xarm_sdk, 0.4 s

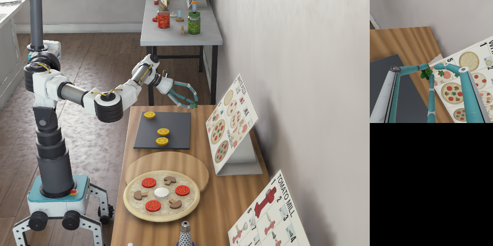R 726 -59 114, 81 7 -58, 36 -84 40, 23, tips 0 -18 199, 13 8 198, -16 11 200. Base. Camera 607 -1894 1066, 4 86 -50, 100 -4 0
arm.set_servo_cartesian([726.3, -59.5, 113.5, 145.3, -44.8, 49.5])
arm.set_gripper_position(111)
arm.move_thumb(0.0, -18.4, 199.4)
arm.move_index(13.3, 7.5, 198.4)
arm.move_middle(-16.4, 10.8, 199.7)
base.move(0.0, 0.0, 0.0)

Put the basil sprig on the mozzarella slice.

arm.set_servo_cartesian([644.9, -147.1, 120.2, 145.8, -44.3, 42.0])
arm.set_gripper_position(39)
arm.move_thumb(0.0, -14.9, 198.6)
arm.move_index(13.0, 7.3, 198.3)
arm.move_middle(-13.5, 6.1, 198.9)
base.move(0.0, -0.1, 0.0)
